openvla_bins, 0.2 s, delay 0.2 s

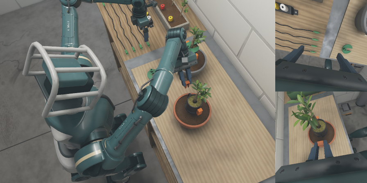R 209 -41 978, 29 84 46, -92 37 -10, 17. L 22 -314 1191, 9 46 88, 36 81 -46, 110. Base. Camera 1922, -9 -46 -88

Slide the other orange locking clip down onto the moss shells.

129 131 127 128 128 128 1 128 128 128 128 128 128 255 128 128 128
